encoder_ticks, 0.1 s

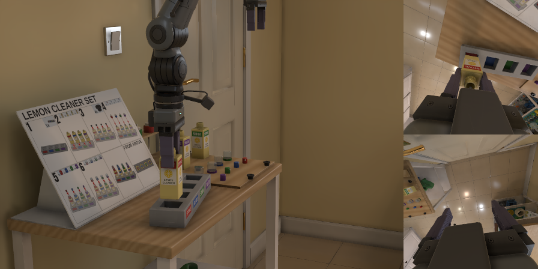R joints -38 111 22 127 -66 3 138, 348 -394 410, 0 0 -100, 0 -100 0, 94. L joints 61 89 -125 90 -26 0 104, 182 615 152, 0 0 -100, 24 -97 0, 44. Torso joints 760. Base. Camera -476 1834 505, 42 -88 -21, -90 -43 -1
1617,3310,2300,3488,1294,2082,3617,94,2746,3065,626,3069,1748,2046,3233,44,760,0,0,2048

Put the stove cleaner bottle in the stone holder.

1617,3310,2300,3488,1294,2082,3617,94,2744,3062,626,3065,1749,2048,3234,33,760,0,0,2048
